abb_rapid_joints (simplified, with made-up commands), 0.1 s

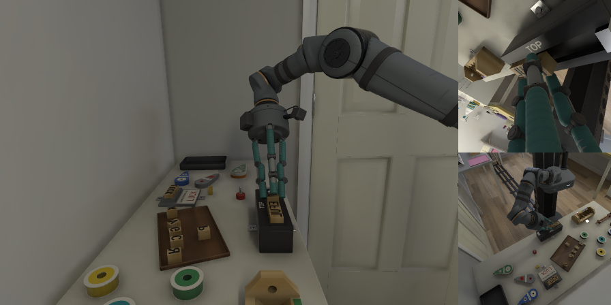R joints 47 -8 52 59 -20 126 -95, 503 -229 93, -13 63 -77, 13 -76 -64, 30. Torso joints 663. Base. Camera 459 311 320, 24 -94 -25, -97 -24 -4
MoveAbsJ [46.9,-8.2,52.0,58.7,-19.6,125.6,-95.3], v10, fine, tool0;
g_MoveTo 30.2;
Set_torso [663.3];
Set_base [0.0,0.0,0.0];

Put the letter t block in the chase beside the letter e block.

MoveAbsJ [46.8,-8.0,52.3,59.3,-18.7,124.1,-94.9], v30, fine, tool0;
g_MoveTo 25.3;
Set_base [-0.1,0.0,0.0];
